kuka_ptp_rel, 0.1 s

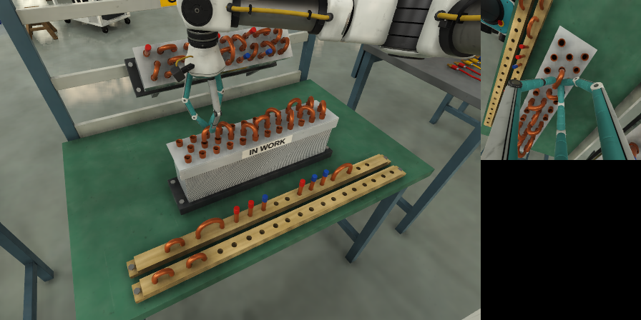R joints 72 26 -78 94 73 -95 67, 602 -58 201, 0 0 -100, 100 -2 0, 9, tips 0 -19 199, 6 4 200, -6 4 199. Torso joints 443. Base. Camera 85 134 620, 62 -34 -70, -46 -89 2

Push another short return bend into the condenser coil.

PTP_REL {A1 -0.17, A2 -0.05, A3 -0.09, A4 -0.16, A5 -0.18, A6 0.19, A7 -0.09}
GRIP(0.0)
